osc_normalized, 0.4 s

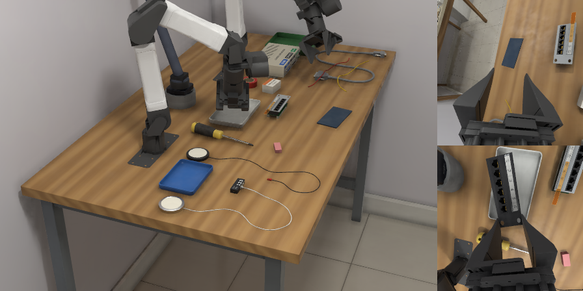R 213 -78 87, -18 36 -91, 93 37 -4, 43. L 404 186 150, 46 -62 -64, -82 -2 -57, 60. Camera 860 -1698 929, -34 80 -50, 92 39 -2

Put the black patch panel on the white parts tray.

[0.016, 0.038, -0.176, -0.018, -0.020, -0.060, 0.11, 0.000, 0.000, 0.000, 0.000, 0.000, 0.000, -0.61]
